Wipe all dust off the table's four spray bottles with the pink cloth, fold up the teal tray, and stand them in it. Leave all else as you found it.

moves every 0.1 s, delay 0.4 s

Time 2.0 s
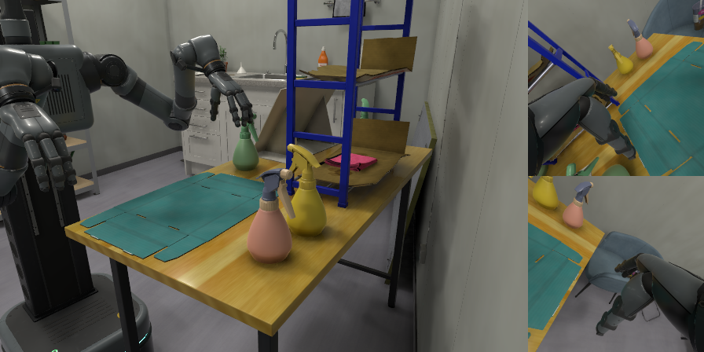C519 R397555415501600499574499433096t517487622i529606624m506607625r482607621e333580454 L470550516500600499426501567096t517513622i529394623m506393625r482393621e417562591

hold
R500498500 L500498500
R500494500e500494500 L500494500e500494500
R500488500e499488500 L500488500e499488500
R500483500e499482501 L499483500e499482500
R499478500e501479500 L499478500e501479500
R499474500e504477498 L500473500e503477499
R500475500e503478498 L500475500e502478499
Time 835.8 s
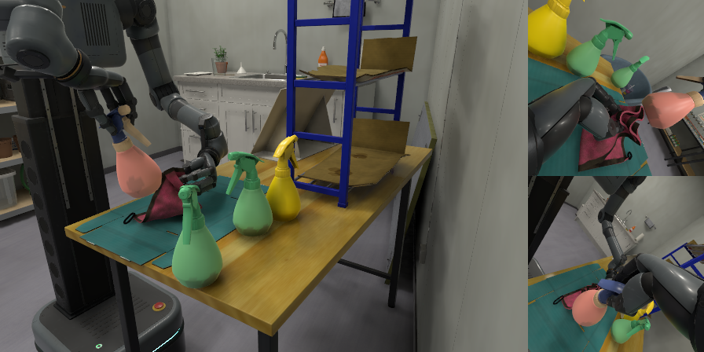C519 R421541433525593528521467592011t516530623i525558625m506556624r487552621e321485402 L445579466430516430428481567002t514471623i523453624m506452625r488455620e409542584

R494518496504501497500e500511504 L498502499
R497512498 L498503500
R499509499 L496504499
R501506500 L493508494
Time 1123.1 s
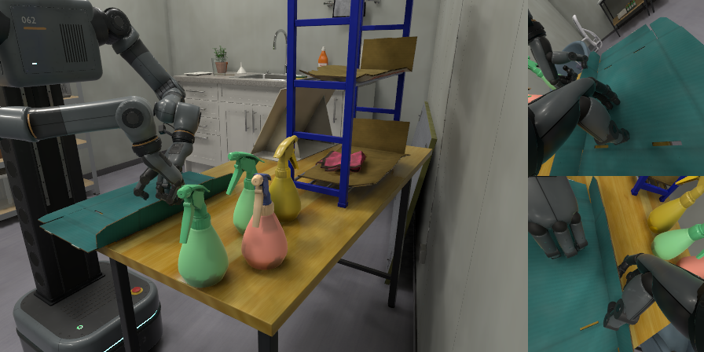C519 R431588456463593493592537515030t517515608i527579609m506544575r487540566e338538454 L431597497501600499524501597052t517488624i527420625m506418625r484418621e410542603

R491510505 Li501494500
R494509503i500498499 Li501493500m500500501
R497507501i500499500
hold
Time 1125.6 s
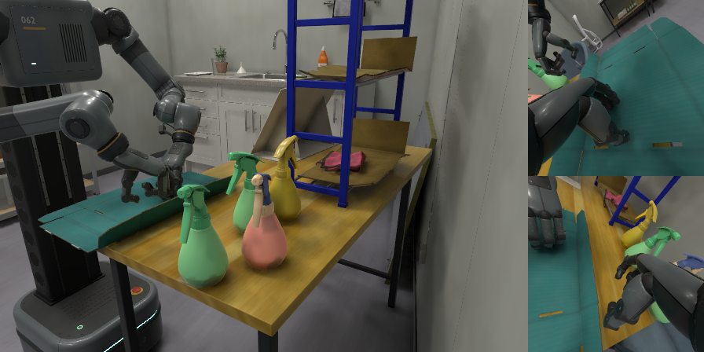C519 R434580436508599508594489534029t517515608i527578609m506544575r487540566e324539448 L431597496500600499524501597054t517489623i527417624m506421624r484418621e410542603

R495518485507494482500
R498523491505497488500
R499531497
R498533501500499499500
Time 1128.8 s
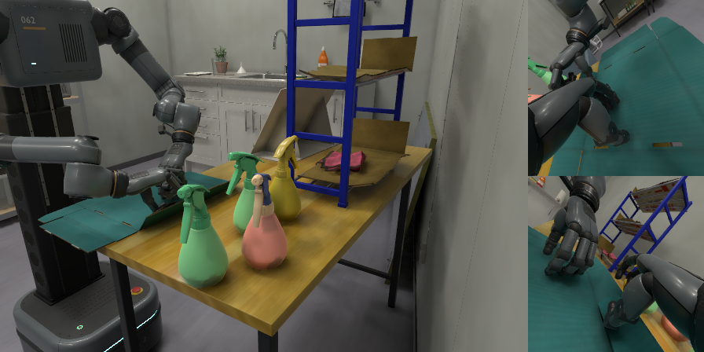C519 R442590464552580530569440540028t517516608i527578609m506544575r487540566e320551466 L431597496501600499524501597054t517489623i527417624m506421624r484418621e410542603

R460481480t500499500
R465484473
R473484467
R479482467t500501500
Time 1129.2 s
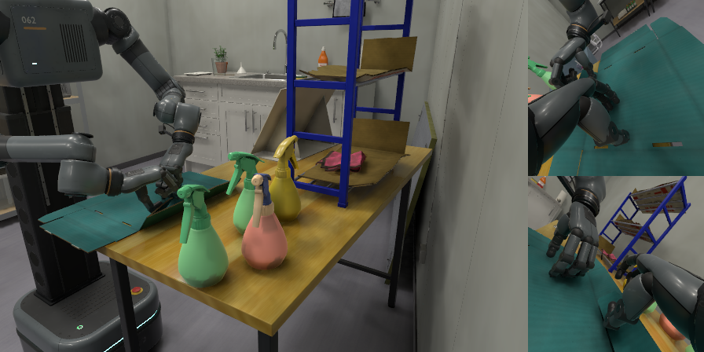C519 R437587463552580529570440540029t517515608i527578609m506544575r487540566e317551466 L431597496500600499524501597054t517489623i527417624m506421624r484418621e410542603

R483483484
R484487504500500501500
R480496523500501502500e470499510
R475503536500501502500e463500519
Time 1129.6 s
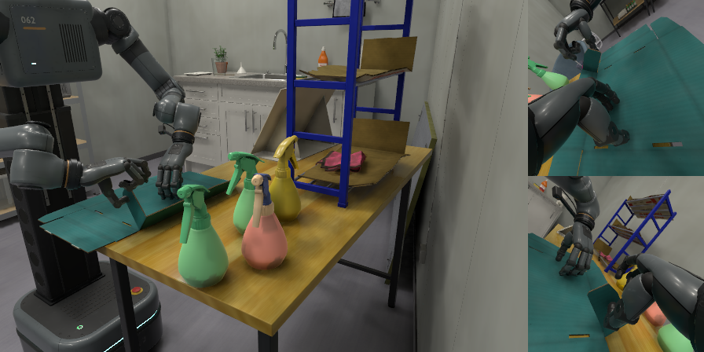C519 R422579451552580529569440540030t517515608i527578609m506544575r487540566e303550463 L431597496500600499524501597054t517489623i527417624m506421624r484418621e410542603

R472507541
R472508541500501501500
R472508540500501502500
R472507541
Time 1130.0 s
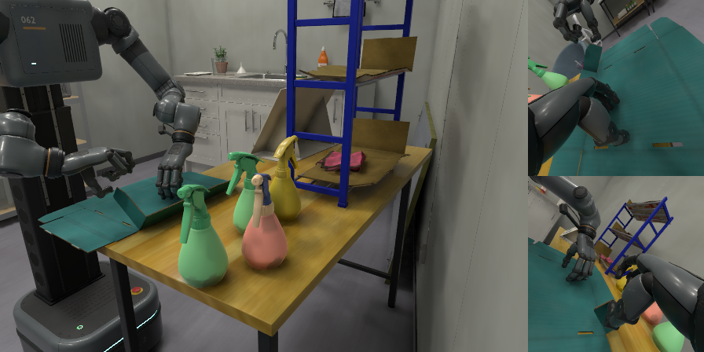C519 R413574455551581529571441540029t517516608i527578609m506544575r487540566e293549463 L431597496500600499524501597054t517489623i527417624m506421624r484418621e410542603

R472507541499500502500
R472507541499501502500
R472507540e469485534
R473508540500501501500
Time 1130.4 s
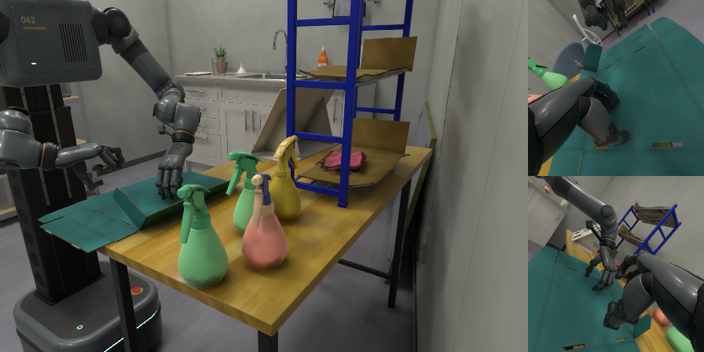C519 R398577476550582527572443539029t517516608i527578609m506544575r487540566e273547478 L431597496500600499524501597054t517489623i527417624m506421624r484418621e410542603

R476511536500501502500
R482517529
R491528518500500501500
R499538509
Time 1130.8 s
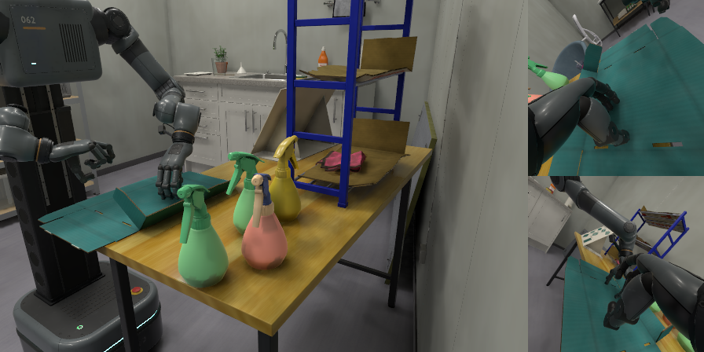C519 R386580491550583525574444539029t517516608i527578609m506544575r487540566e263543488 L431597496500600499524501597054t517489623i527417624m506421624r484418621e410542603

R503543504e510509497
R505542501e513512497
R512527499
R518511496
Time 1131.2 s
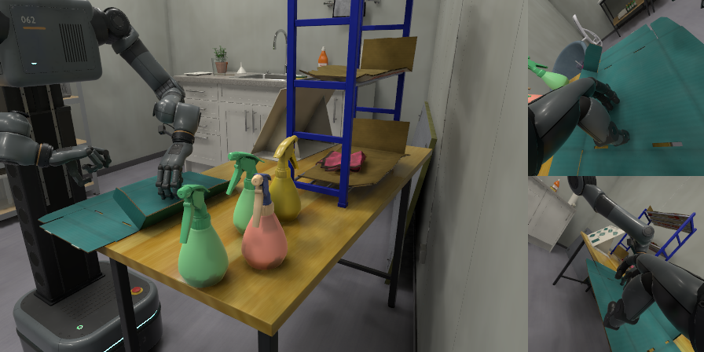C519 R378589502549584524575446538029t517516608i527578609m506544575r487540566e255537497 L431597496501600499524501597054t517489623i527417624m506421624r484418621e410542603

R521502494
R520498493
R514492494
R509485495
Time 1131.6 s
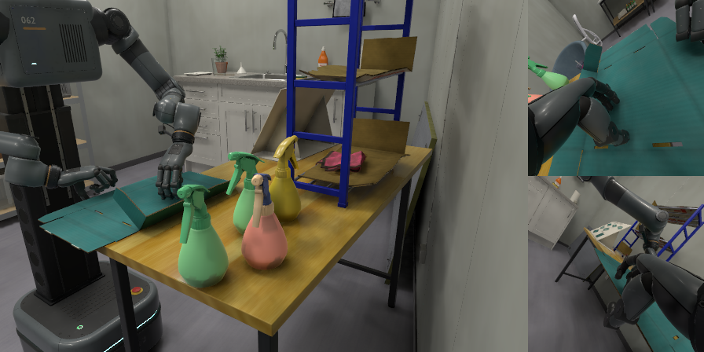C519 R382603503549584525575445538029t517516608i527578609m506544575r487540566e260541495 L431597496500600499524501597054t517489623i527417624m506421624r484418621e410542603

R508480495
R510478495t497501499
R513478493t496501499
R515479490e509505500
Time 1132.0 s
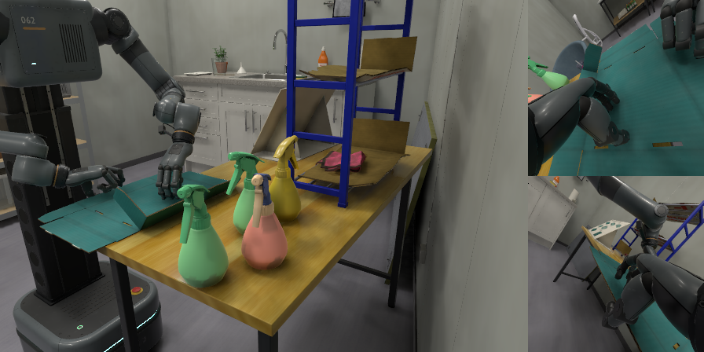C519 R387601501548584525575446538030t520515608i527578609m506544575r487540566e265545494 L431597496501600499524501597054t517489623i527417624m506421624r484418621e410542603

R519482487t496502499
R521486486t496502499
R521491485t495502499
R520495485t495503498 Lt500494500
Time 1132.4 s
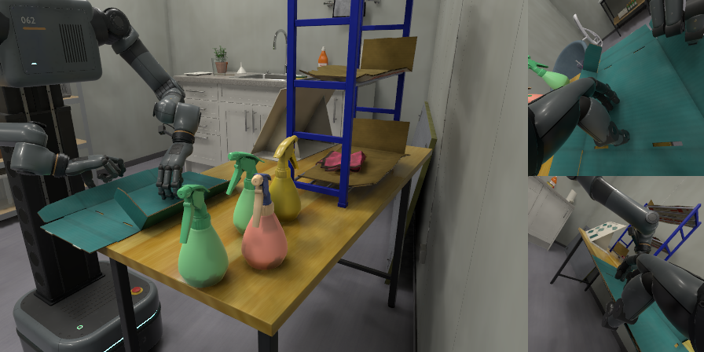C519 R389592500549584525575446538030t519514608i527578609m506544575r487540566e265545494 L431597496501600499523501597054t517489623i527417624m506421624r484418621e410542603

R519498486
R518502487t495503498
R516505489
R513506491
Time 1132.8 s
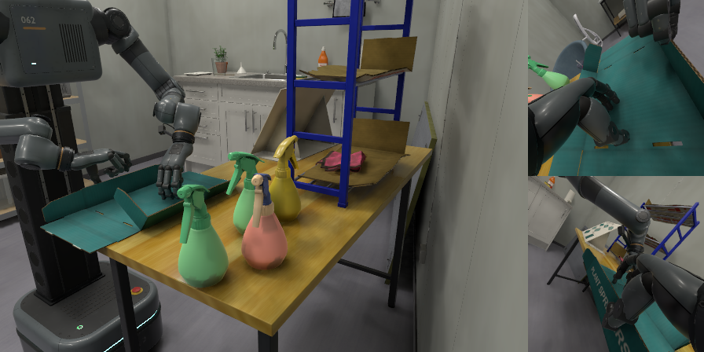C519 R397587495548584525575446538030t518514608i527578609m506544575r487540566e272549491 L431597496501600499523501597054t517489623i527416624m506420624r484418621e410542603

R510507492
R509506493t498499500
hold
R505504496t497498500
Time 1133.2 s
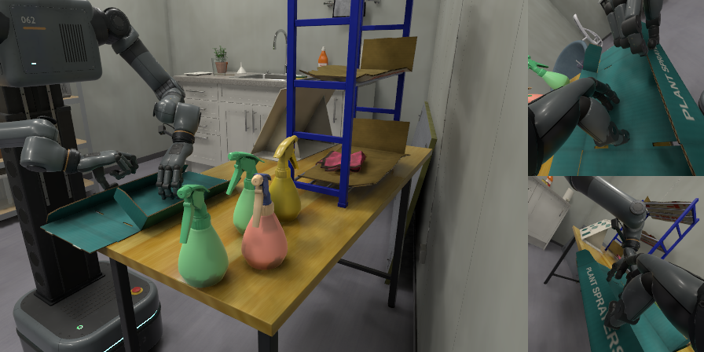C519 R403588491548584525575446538027t516517607i527578609m506544575r487540566e277551488 L431597496501600499523501597054t517489623i527416624m506420624r484418621e410542603

hold
hold
Rt496498500
hold
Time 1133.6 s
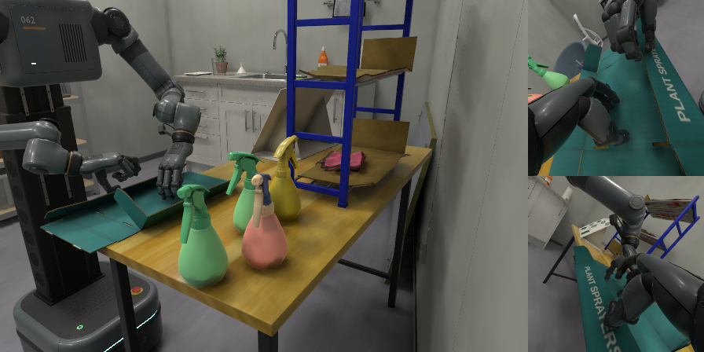C519 R404589490548584525575446538028t518517607i527578609m506544575r487540566e278551487 L431597496501600499523501597054t517489623i527416624m506420624r484418621e410542603

hold
R489499507t496497501e487495509
R473495515500499500500e471488515
R464495512501494500500e467483501
R462497501501489499500e471482482
R463497485502481499500t501500500e482483463
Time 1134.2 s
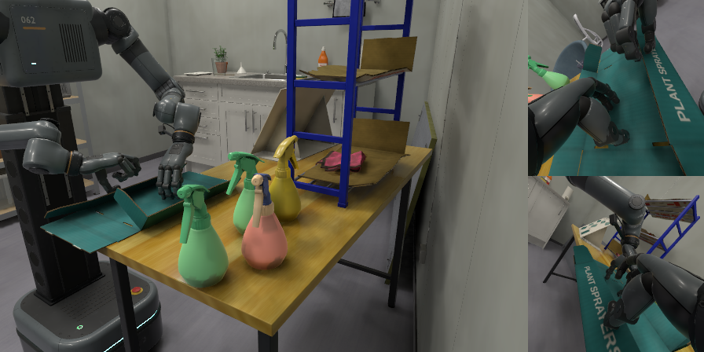C519 R403589490548584524575446538028t517517607i527578609m506544575r487540566e278551487 L431597496501600499523501597054t517489623i527416624m506420624r484418621e410542603

R465494472503475499500t503501500e494486454
R467491466503472498500e504489455
R467491466503472498500
R469492468503473499500
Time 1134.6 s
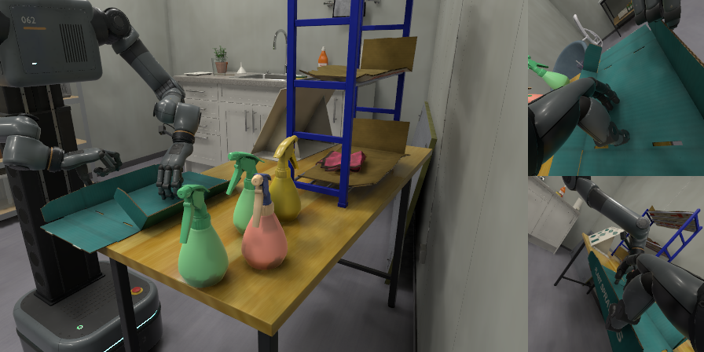C519 R385587492545584532568445549031t514514608i527578609m506544575r487540566e265543483 L431597496501600499523501597054t517489623i527416624m506420624r484418621e410542603

R472496471503476499500
R481507478503482500500
R490520486502488500500
R497530493
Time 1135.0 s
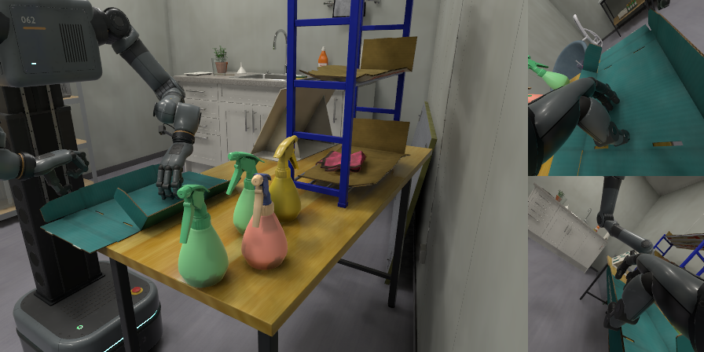C519 R372583481533582547546442567029t517515608i527578609m506544575r487540566e266540470 L431597496501600499524501597054t517489623i527416624m506421624r484418621e410542603

R502532495500498501500
R509519487
R516501479
R522490479
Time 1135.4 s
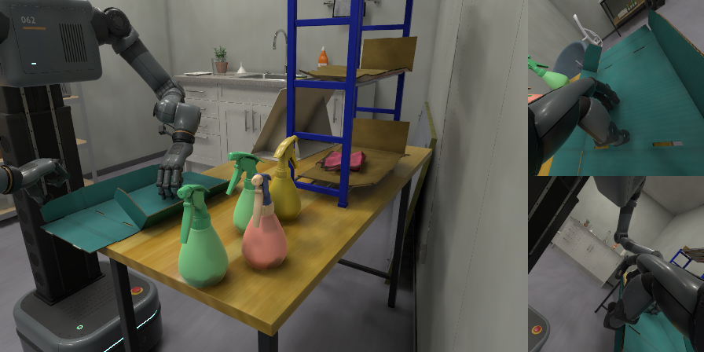C519 R364589473522580556529439574029t517515608i527578609m506544575r487540566e273540461 L431597496501600499524501597054t517489623i527416624m506421624r484418621e410542603

R527486483m500500499
R532485489
R534485496
R535487503
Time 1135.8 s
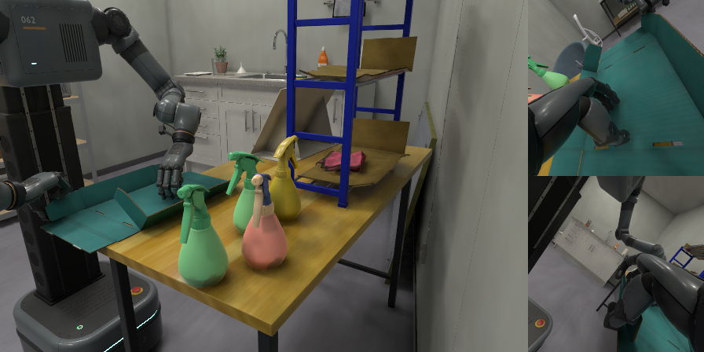C519 R369592467521580556529440575029t517515608i527578609m506544575r487540566e281542457 L431597496501600499524501597054t517489623i527416624m506421624r484418621e410542603

R535490508t500501499
R533492515
R530495520
R526499525
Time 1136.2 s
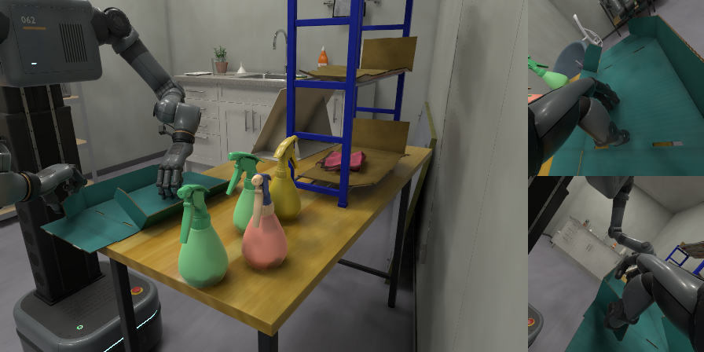C519 R382585465521580556529440575030t517515608i527578609m506544575r487540566e290543453 L431597496501600499524501597054t517489623i527416624m506421624r484418621e410542603

R523501529
R516505530
R511507530
R505509529
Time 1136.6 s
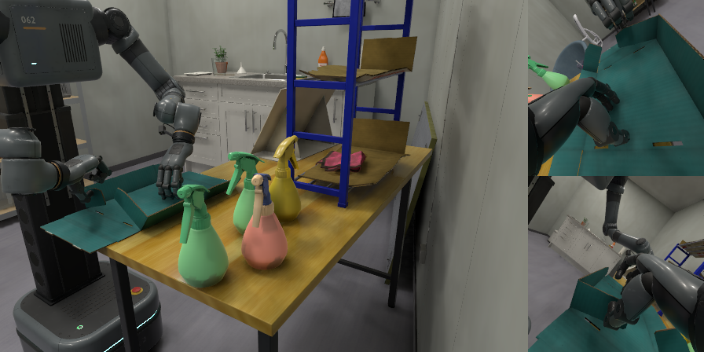C519 R393582472521580556529440575029t517516608i527578609m506544575r487540566e297544454 L431597496501600499524501597054t517489623i527416624m506421624r484418621e410542603

R501511527
R497512523t500499500
R496510518e491502506
R495509514
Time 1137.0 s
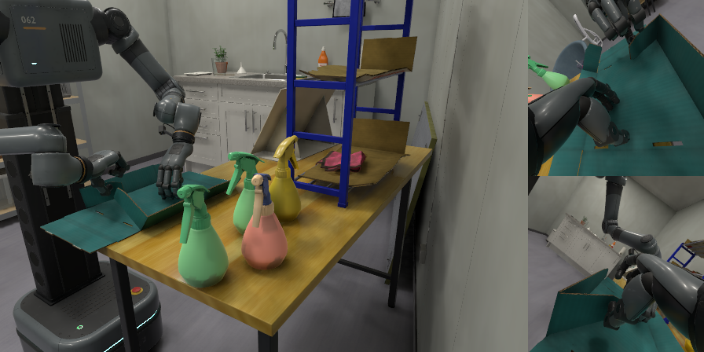C519 R399584486521580556529440575029t517516608i527578609m506544575r487540566e300547458 L431597496501600499524501597054t517489623i527416624m506421624r484418621e410542603

R495508510
R497506506
hold
Rt501500500
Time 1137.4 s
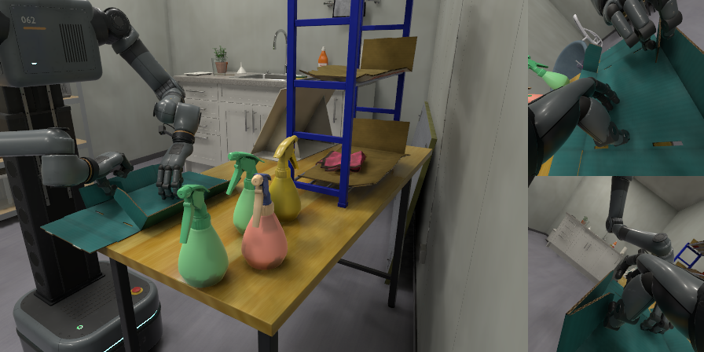C519 R396589496521580556529440575029t517515608i527578609m506544575r487540566e297549462 L431597496501600499524501597054t517489623i527416624m506421624r484418621e410542603

hold
hold
hold
hold
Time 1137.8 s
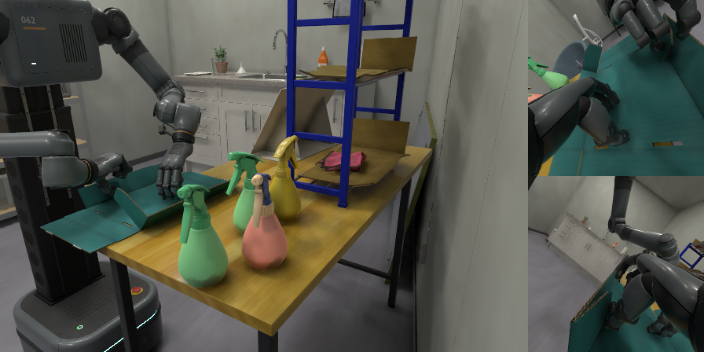C519 R395590498521580556529440575029t517515608i527578609m506544575r487540566e296550463 L431597496501600499524501597054t517489623i527416624m506421624r484418621e410542603

R504502498
R504503498
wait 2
R503499495
R505491479
R505483461
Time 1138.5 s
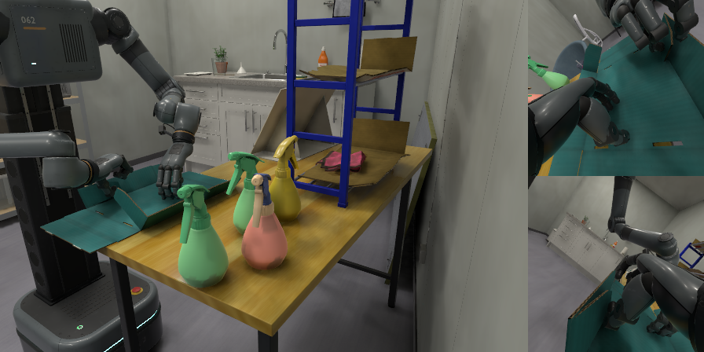C519 R396590497521580556529440575029t518515608i527578609m506544575r487540566e296550463 L431597496501600499524501597054t517489623i527416624m506421624r484418621e410542603

R498482453
R489483453
R481482461
R477481468500501500500
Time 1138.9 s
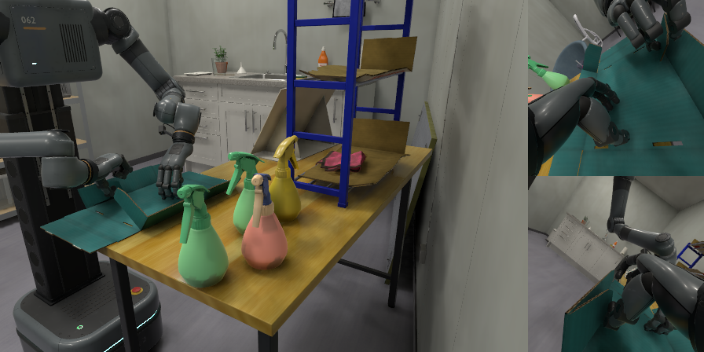C519 R396587492521580556529440575029t518515608i527578609m506544575r487540566e297548460 L431597496501600499524501597054t517489623i527416624m506420624r484418621e410542603

R473485469500505501500
R471494467499510502500
R471504464498514502500
R471512460498516502500
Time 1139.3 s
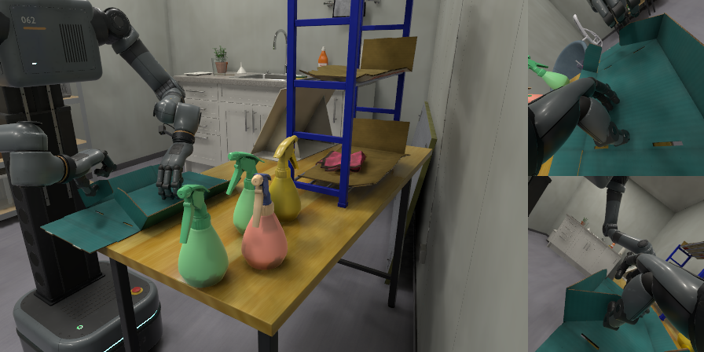C519 R390579474522580556529440575029t518515608i527578609m506544575r487540566e292543454 L431597496501600499524501597054t517489623i527416624m506421624r484418621e410542603

R474518463498516502500
R479524470499513501500
R488533481499507501500
R496541491499503501500
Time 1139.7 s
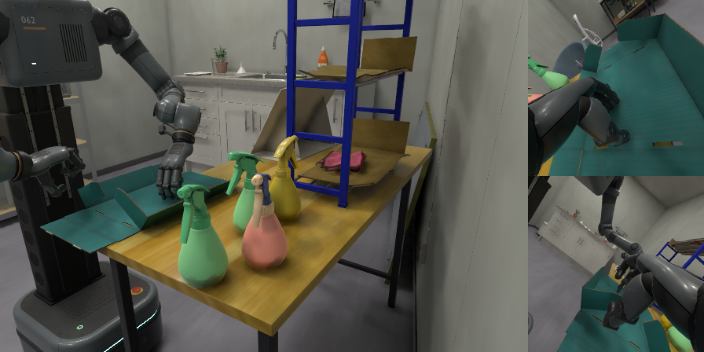C519 R379576461528582551539442571029t518515608i527578609m506544575r487540566e280540455 L431597496501600499524501597054t517489623i527416624m506421624r484418621e410542603

R500545496e513508501
R501544499e515508500
R507529505
R513512511
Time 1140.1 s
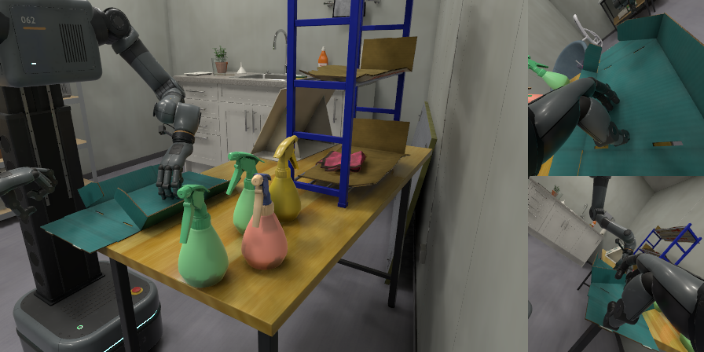C519 R369588448536583543553444564029t518515608i527578609m506544575r487540566e274540460 L431597496501600499524501597054t517489623i527417624m506421624r484418621e410542603

R515503514
R513499514
R509491509
R505483503
